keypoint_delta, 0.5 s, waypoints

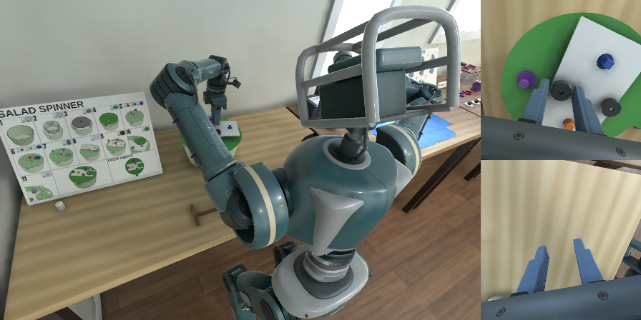R 371 492 825, 0 100 0, 75 0 -66, 34. L -50 536 806, -1 100 0, 33 0 -94, 31. Base. Camera 695, 6 68 73, 100 -9 0

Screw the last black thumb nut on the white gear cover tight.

R500500501 L500500500499500537500500463 B500500500
